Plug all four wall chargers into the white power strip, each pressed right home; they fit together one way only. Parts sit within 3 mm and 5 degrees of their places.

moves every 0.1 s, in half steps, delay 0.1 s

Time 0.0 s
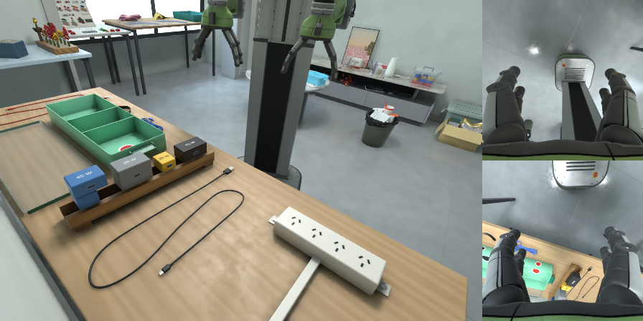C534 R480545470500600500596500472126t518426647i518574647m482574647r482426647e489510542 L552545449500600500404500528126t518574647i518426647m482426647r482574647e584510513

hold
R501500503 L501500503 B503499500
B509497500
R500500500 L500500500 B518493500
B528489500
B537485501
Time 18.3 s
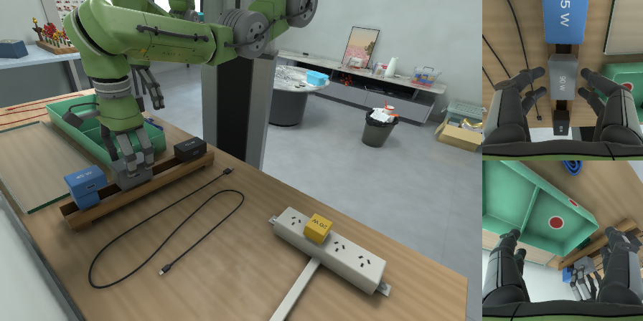C534 R426565419497596471600500491126t518426647i518574647m482574647r482426647e448526509 L442576364500600500428500569054t518535647i518465647m482465646r482535647e500517415

L501510503t500488500i500512500m500512500r500488500
Lt500496499i500506499m500505499r500494499
Lt500485495i500523492m500523493r500477492
Lt500471486i500543478m500542479r500459479
L502500501t500462480i500552468m500552469r500449468
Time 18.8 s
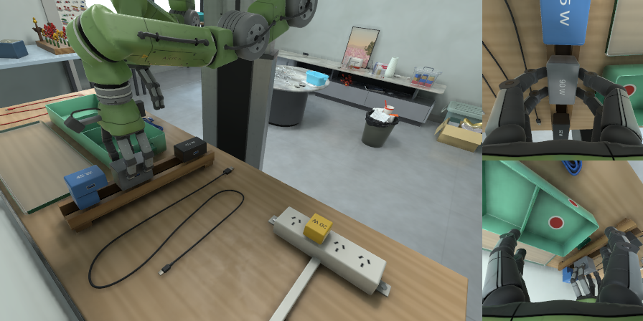C534 R426565419497596471600500491126t518426647i518574647m482574647r482426647e448526509 L442578364500600500428500569038t518527646i518472646m482472646r482527646e500518415

Lm500550470r500450469
Lt500464482
L504494502r500451470
L502480501
L502460501
L502430501
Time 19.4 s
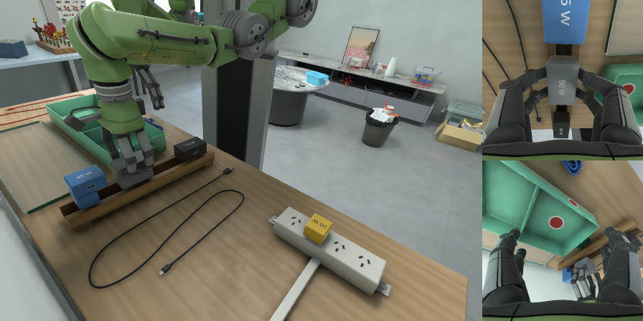C534 R426565419497596471600500491126t518426647i518574647m482574647r482426647e448526509 L442576364500600500428500569037t518526645i518473646m482473645r482526645e500518415

L502410501
L501418503
L501446503
L502472501
hold
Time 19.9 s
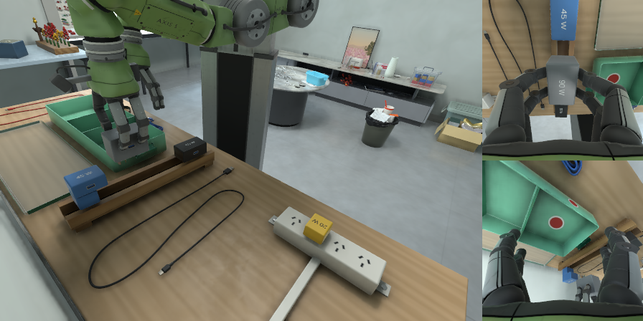C534 R426565419497596471600500491126t518426647i518574647m482574647r482426647e448526509 L442559364500600500428500569037t518526645i518473646m482473645r482526645e499511415

hold
hold
L509498500500496500500
L517498498500488500500
L532498495500478500500
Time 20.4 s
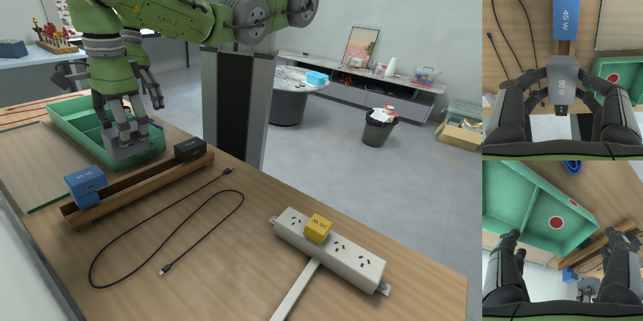C534 R426565419497596471600500491126t518426647i518574647m482574647r482426647e448526509 L443559364500600500426500568037t518526645i518473646m482473645r482526645e499510414

L547496489500468500500
L568498485500458500500
L581498481500452500500
L592498477500448500500
L600498475498448499500
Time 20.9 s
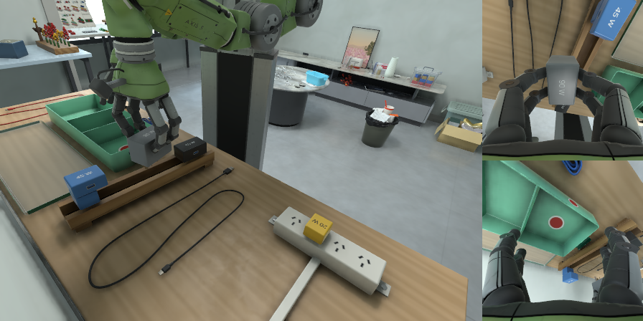C534 R426565419497596471600500491126t518426647i518574647m482574647r482426647e448526509 L459559360499600500408499539037t518526645i518473646m482473645r482526645e507513416

L602498476501450498500
L603498474501450498500
L603498474501450498500
L603500474498448499500
L603502474498448499500
